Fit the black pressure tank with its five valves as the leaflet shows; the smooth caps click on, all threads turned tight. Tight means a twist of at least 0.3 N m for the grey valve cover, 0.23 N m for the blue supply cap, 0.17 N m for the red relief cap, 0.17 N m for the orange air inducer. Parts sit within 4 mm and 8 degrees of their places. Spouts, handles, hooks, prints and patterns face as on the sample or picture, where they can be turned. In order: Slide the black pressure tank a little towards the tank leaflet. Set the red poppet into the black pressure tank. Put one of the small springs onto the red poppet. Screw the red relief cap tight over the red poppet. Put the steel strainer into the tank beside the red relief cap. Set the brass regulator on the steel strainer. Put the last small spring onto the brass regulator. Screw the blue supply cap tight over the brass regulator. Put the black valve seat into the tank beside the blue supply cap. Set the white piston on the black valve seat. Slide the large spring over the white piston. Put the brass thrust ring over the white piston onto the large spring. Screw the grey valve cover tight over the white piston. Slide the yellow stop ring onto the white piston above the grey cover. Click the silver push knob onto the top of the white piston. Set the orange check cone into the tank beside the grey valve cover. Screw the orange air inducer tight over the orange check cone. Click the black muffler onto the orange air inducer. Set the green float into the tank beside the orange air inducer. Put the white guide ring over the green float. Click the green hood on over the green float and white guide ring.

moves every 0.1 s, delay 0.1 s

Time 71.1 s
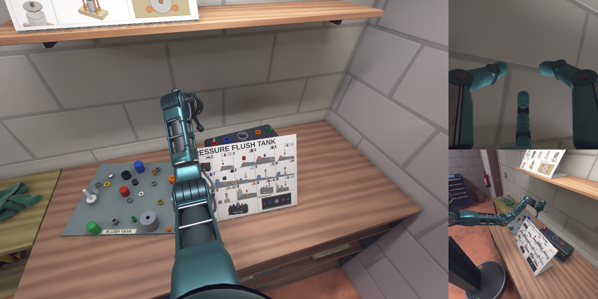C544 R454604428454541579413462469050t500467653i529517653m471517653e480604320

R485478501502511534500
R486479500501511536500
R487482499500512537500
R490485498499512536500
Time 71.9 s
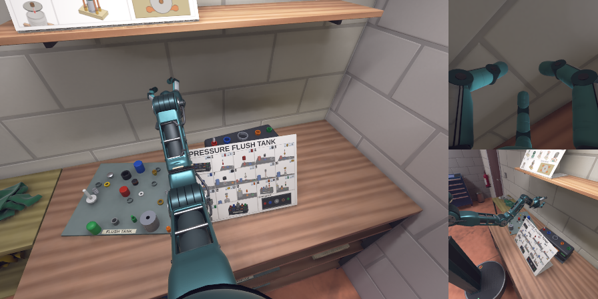C544 R445589428464500593474404490050t500467653i529517653m471517653e477607318

R493508495491511535500
R492512495489511534500
R492516494488511532500
R492522492486511531500
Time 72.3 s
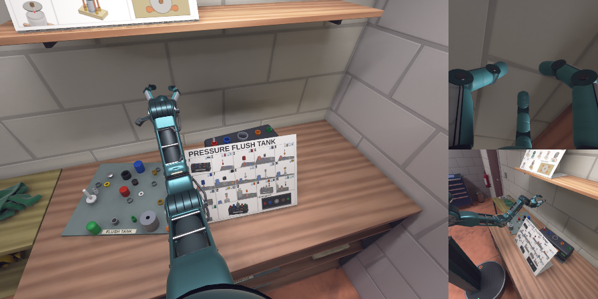C544 R442592426481498598523403502050t500467653i529517653m471517653e475609316

R490526491485510531500
R488529489484510531500
R487533487482510530500
R484536485480511529500
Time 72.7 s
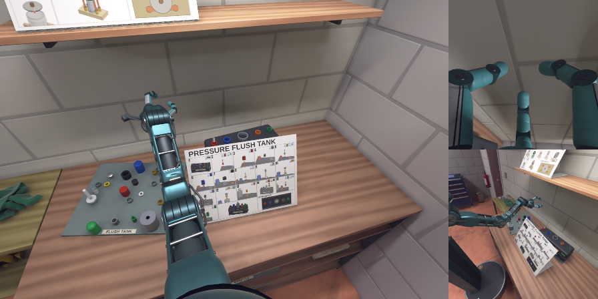C544 R438605422495516599569429515050t500467653i529517653m471517653e473613312

R482538483479511529500
R481539480479510528500
R480539478478509526500
R477541475476510526500
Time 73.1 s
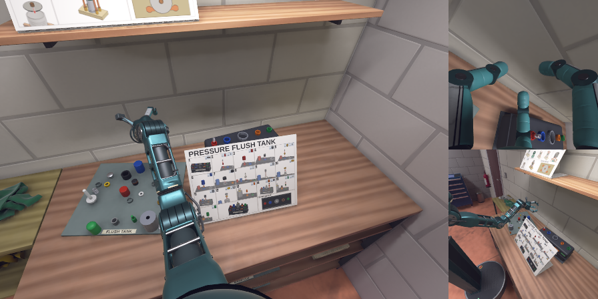C544 R431620415498540592591464518050t500467653i529517653m471517653e472616310

R475543472475511526500
R474541470475510524500
R474537470476509522500
R474535468475510522500
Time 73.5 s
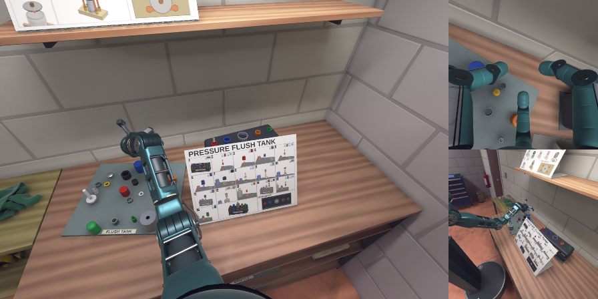C544 R420638403490568573599505509050t500467653i529517653m471517653e471620306

R473537464473511522500
R472534463473510521500
R474531464474510519500
R476526467476509517500
